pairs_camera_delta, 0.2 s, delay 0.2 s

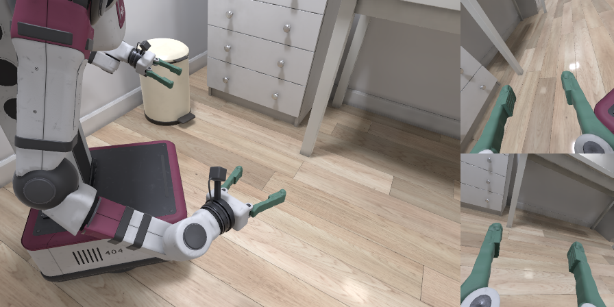R 61 67 655, 64 -38 66, 76 40 -51, 100. L -200 -269 1058, 89 43 15, -22 70 -68, 72. Camera 926, 6 -76 -65

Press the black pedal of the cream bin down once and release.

R: position x=+0 y=+0 z=+0 | L: position x=-14 y=-62 z=+46 rotation rx=+4.0 ry=-14.7 rz=-2.2 grip=-58
